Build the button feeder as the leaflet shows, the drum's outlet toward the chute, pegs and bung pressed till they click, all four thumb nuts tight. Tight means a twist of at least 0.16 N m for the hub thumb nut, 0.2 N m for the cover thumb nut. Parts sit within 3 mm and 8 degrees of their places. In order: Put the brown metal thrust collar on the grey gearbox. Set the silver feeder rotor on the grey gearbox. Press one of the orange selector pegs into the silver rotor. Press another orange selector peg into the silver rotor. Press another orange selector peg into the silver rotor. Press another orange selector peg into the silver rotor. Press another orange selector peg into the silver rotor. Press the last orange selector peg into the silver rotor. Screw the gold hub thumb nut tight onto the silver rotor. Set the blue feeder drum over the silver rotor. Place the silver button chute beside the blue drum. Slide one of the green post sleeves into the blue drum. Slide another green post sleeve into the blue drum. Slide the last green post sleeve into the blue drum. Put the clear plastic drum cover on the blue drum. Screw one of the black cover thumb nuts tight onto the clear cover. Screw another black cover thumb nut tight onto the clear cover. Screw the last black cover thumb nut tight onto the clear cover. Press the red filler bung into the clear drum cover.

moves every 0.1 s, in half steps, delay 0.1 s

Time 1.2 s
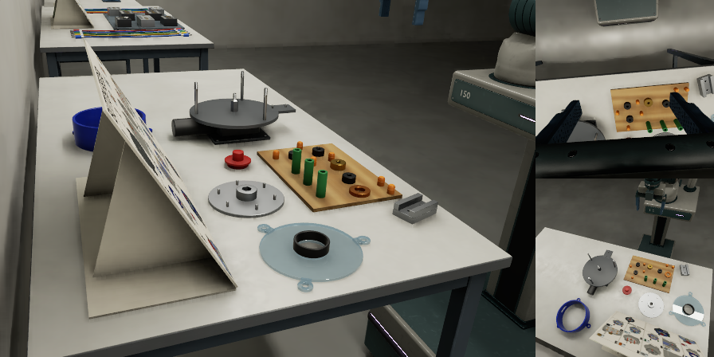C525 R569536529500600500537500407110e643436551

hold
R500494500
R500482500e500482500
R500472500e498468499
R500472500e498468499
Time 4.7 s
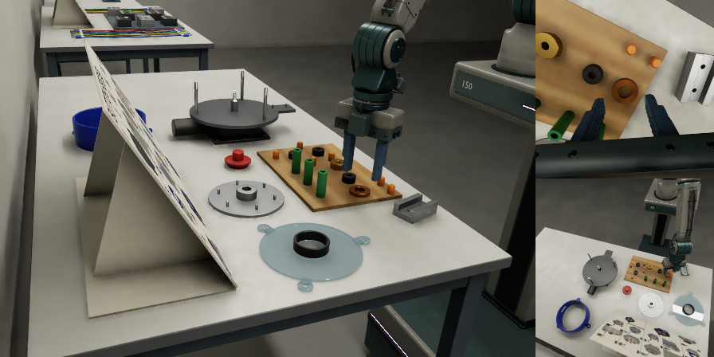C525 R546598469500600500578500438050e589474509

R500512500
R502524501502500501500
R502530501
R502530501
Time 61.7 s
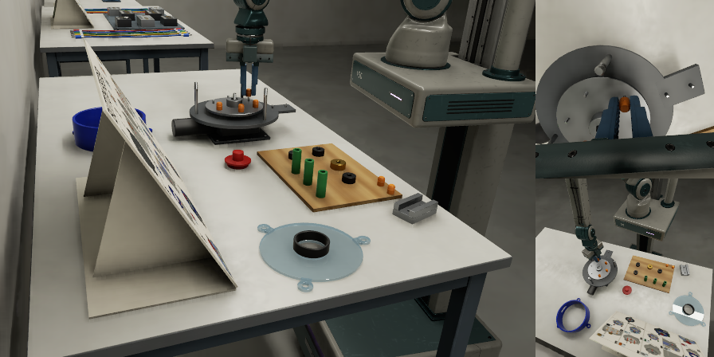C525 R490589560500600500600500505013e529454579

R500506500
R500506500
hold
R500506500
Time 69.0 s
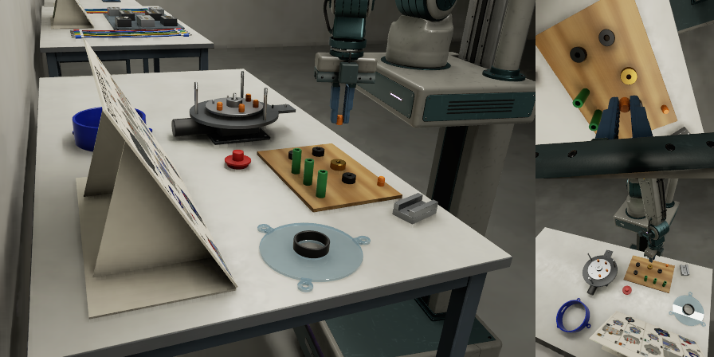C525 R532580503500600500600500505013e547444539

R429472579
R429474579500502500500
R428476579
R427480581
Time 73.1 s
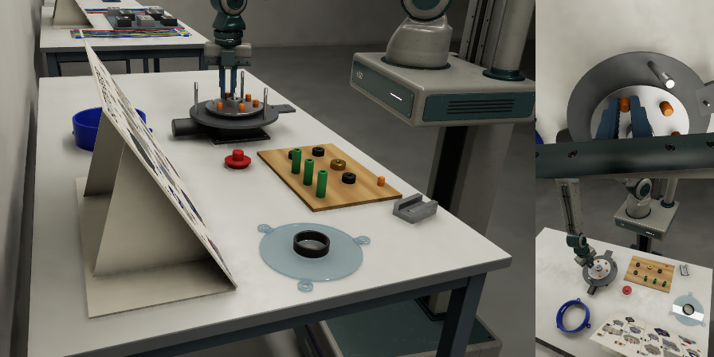C525 R477591562500600500600500506013e523460581

R500500498500500500510
hold
hold
hold
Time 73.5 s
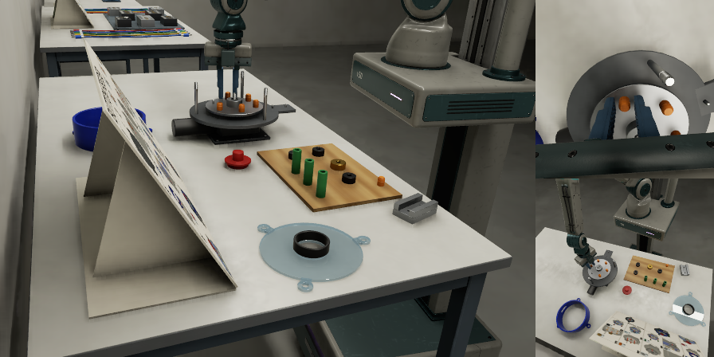C525 R477591562500600500600500506023e523460581

hold
hold
R500480500
R502458498
R511442486
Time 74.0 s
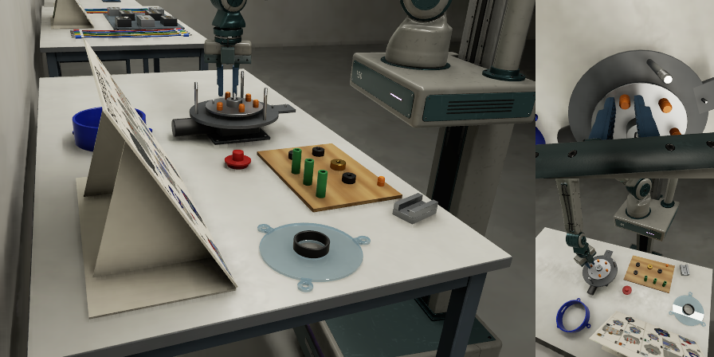C525 R477587562500600500600500506023e525458581

R524438470
R538444446498498500500
R549454429498496500500
R556468422500496500500
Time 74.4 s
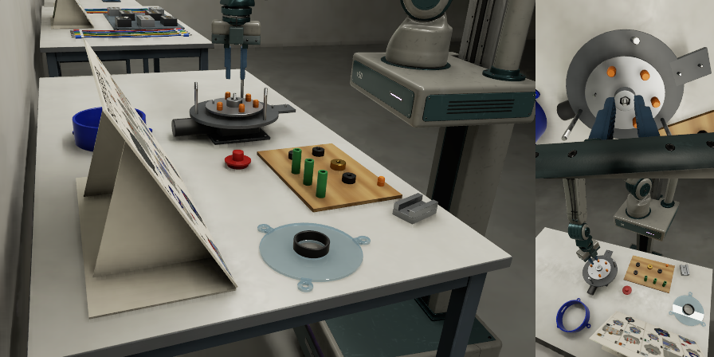C525 R485575551500600500600500507023e535449576

R559478417
R563492418
R565504420
R566518424
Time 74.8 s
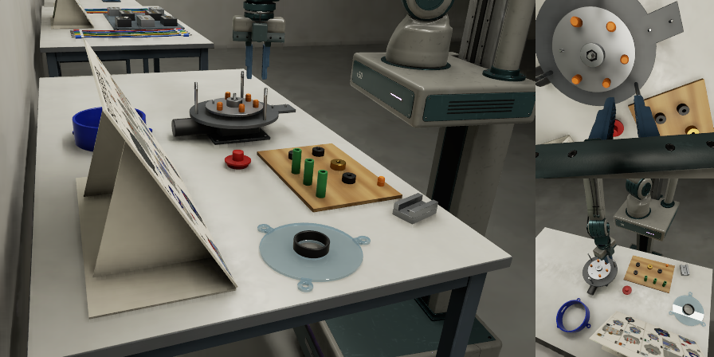C525 R499573533500600500600500508023e541444566

R567530428
R568542433
R568548437
R565550442500502500500
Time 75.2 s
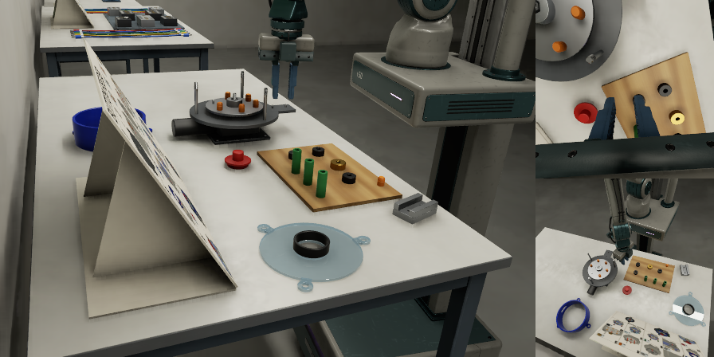C525 R513581519500600500600500508023e540446552

R560548447500504500500
R548538460
R533528473498502500500
R518514487
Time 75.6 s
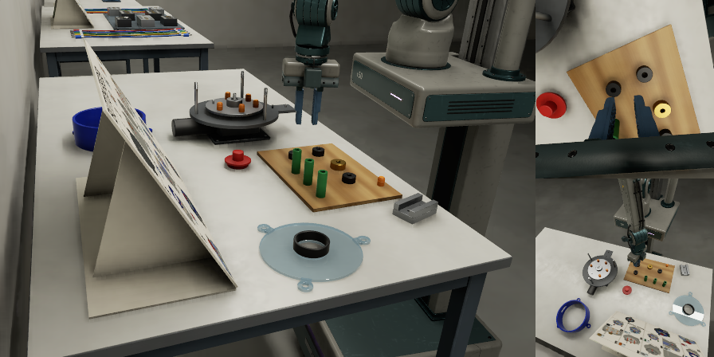C525 R524590509500600500600500506023e539450538

hold
hold
hold
hold
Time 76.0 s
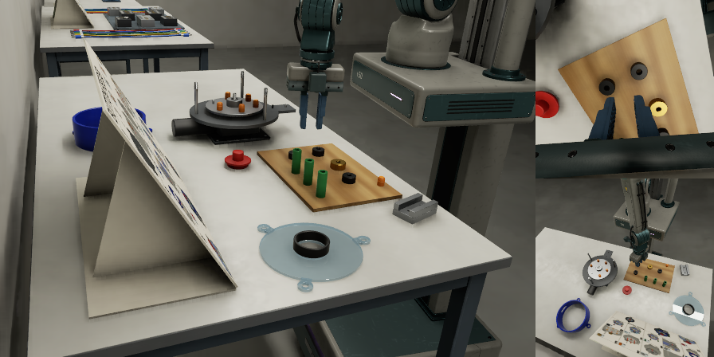C525 R525591509500600499600500505023e539450537

hold
B504500500
B515500500
B526500500
B527500502
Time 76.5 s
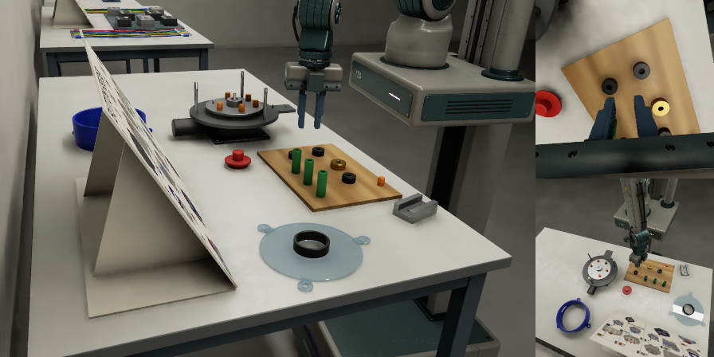C525 R521590508499600499600501505023e534450536

B517500502
B502500509
B490500524
B482500540
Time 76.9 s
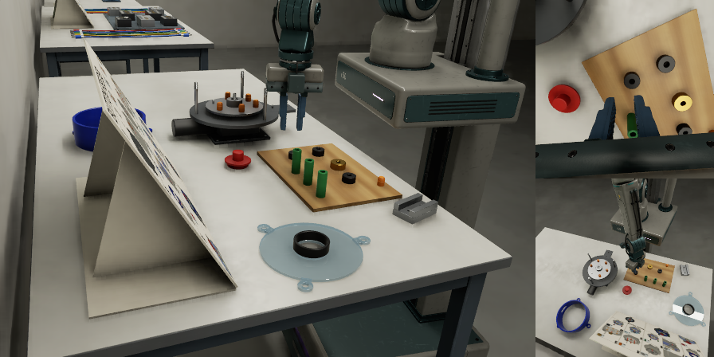C525 R516591505500600499600500507023e532450533

R502500498 B479499549
B480499546
B485500533
B493500512
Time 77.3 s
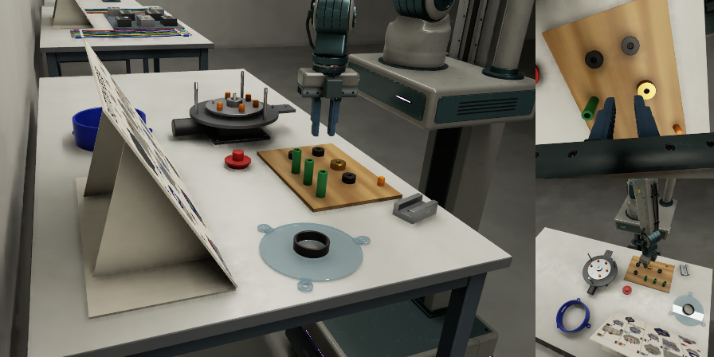C525 R534591497500600499598500521023e545450527

R495500502
hold
R500500500
hold
